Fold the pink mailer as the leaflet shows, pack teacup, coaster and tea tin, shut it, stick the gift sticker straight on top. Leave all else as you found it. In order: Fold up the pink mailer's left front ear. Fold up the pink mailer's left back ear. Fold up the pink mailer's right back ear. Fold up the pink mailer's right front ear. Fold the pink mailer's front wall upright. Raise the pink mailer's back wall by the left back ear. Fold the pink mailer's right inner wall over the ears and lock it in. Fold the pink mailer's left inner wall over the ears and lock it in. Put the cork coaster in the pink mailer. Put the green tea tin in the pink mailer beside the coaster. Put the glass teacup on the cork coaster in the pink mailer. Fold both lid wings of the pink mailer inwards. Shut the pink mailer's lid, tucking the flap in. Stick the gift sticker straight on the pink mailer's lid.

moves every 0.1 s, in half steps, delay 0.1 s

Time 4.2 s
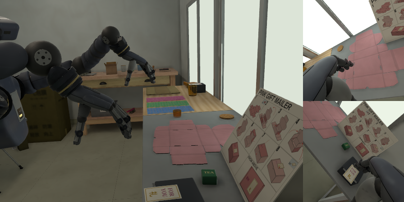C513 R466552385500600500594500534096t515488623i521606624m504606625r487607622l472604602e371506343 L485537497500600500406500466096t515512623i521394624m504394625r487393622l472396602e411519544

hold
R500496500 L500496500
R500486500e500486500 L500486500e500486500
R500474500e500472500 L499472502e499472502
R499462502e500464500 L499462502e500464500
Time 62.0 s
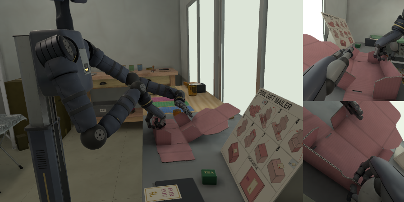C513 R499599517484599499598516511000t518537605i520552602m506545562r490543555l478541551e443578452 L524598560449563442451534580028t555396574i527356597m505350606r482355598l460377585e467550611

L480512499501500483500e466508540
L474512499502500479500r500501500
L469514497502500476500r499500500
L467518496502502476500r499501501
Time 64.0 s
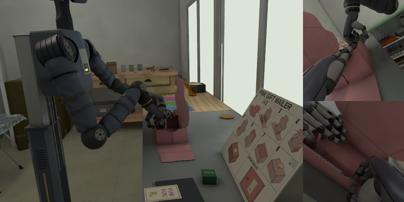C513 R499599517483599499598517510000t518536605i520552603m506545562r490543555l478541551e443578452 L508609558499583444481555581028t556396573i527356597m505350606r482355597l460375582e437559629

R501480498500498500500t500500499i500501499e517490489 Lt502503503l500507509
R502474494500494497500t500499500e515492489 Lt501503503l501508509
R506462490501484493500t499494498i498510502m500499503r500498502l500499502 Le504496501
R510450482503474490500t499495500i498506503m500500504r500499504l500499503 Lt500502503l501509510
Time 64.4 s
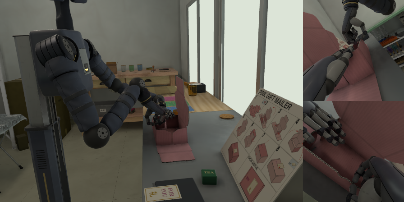C513 R499594516485599498598515514000t518534605i520553602m506545562r490543555l478541551e446576451 L508609558500583444481555581028t556396574i527356597m505350606r482355598l460376584e437559629

R512456473503468490500t499492503i498511504m500499508r500498507l501498506 L496524502t499501503l500508509
R512474471504466493500t500498502i499506503m500498508
R515488470505464494500t500496501i499508502m500499506l500500502 Lt497501503l500509509
R515498470505464497500t500499500i499503501r500500502l500500502 Lt499501503
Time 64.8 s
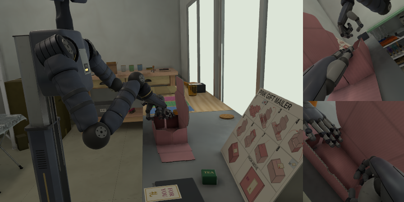C513 R501585511493600498592507538012t517527607i518565607m506543571r490540562l479539557e448573441 L508609558500583444481555581028t556396574i527356597m505350606r482355598l460376584e437558630

R515504470504464498500t499497500i499504500m500500502r500500502 Lt499501503
R516504469504464498500t500498500i500502500m500500502r500500502
R516502469505464497500t500497500i500503500r500500502l500500502 Lt501502503
R515504470505464497500
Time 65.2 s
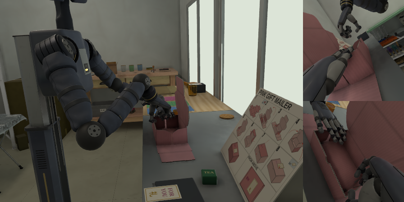C513 R504585504496600500578504563017t517524606i517569608m506543574r490540565l478539558e447568428 L508609558500583444482555581028t555396575i527356597m505350606r482355598l460377585e437558630

R515504470504464498500t500497500i500503500
R515504470504464498500t500498500l501500500 Lt502503503
R516504469504464498500t499498500i499502500
R516504469504464498500 Lt502502502
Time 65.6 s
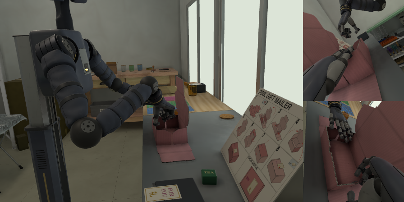C513 R507586497498600502557500582022t517521606i517573608m506543574r490540566l479539559e447562419 L508609558500583444481555581028t555396575i527356597m505350606r482355598l460378585e438558630

R515504470504464498500t500498500i500502500
R515504470504464495500
R516502469504462495500t500498500i500502500
R516504469504464498500
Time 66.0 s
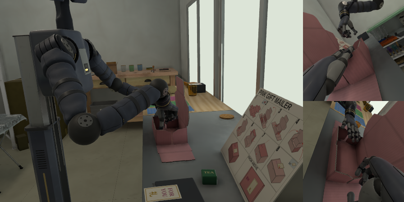C513 R510586490500600505532496595025t517519606i517575608m506543574r490540566l479539559e448557413 L508609558500583444481555581028t556396574i527356597m505350606r482355598l460378585e438558630

R516508469503466500500t499498500i499502500 Ll500507507
R516510466504466498500
R515518463504470498500t500498500i500502500
R518526460503474497500i500501500
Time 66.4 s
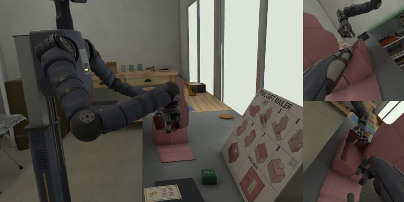C513 R513588483499600508507492599028t516517607i516577608m506543574r490540566l479539559e450554412 L508609558500583444481555581028t556396574i527356597m505350606r482355598l460378585e438558630

R522540453501480498500
R522554446500488500500 Lt500502502
R525566440
R524574437 Lt500502503
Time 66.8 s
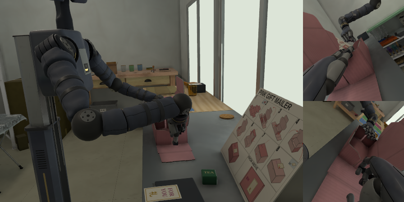C513 R517597471499600509494491599029t516516607i516577608m506543574r490540566l479539559e451553412 L508609558500583444481555581028t556396574i527356597m505350606r482355598l460377585e438558630

R517554455 Lt499502503
R508522481 Lt500502503
R504504498498498499500
Lt500501503l500507508
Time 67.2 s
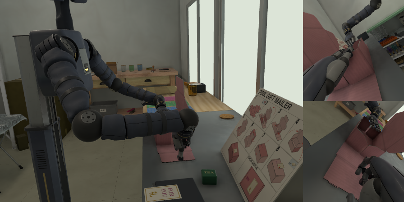C513 R520606463499600509494491599029t516516607i516577608m506543574r490540566l479539559e451554413 L508609557500583444481555581028t555396574i527356597m505350606r482355598l460378585e438558630

hold
Ll500507508
Lt500502503
hold
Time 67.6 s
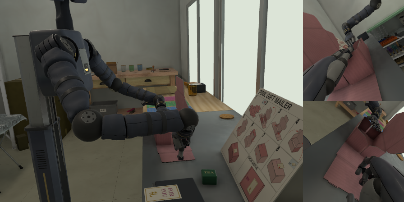C513 R520606463500600509493491599029t516516607i516577608m506543574r490540566l479539559e451554413 L508609558500583444482555581028t555396575i527356597m505350606r482355598l460376584e437558630

R502500501 Lt501502502
Ll501509509
hold
Lt500501502
hold
R503506503
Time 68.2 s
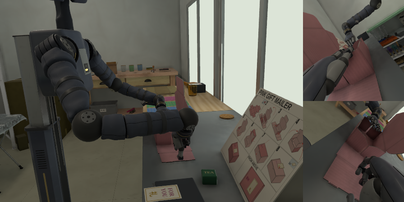C513 R520606463500600509493491599029t516516607i516577608m506543574r490540566l479539559e451554413 L508609558500583444481555581028t555396574i527356597m505350606r482355598l461378585e437558630

R506524502 Lt500502503
R505536504 Ll500507507
R504532508
R502522513 Lt500501503
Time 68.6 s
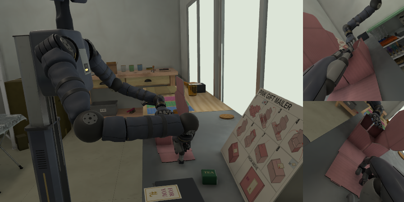C513 R520611464499600509493491599029t516516607i516577608m506543574r490540566l479539559e451556415 L508609558500583444481555581028t555396574i527356597m505349606r482355598l461378585e438558630

R503512515
R500512518 Lt500502502l500507508
R500510516 Lt501502503
R499506510 Ll500507508
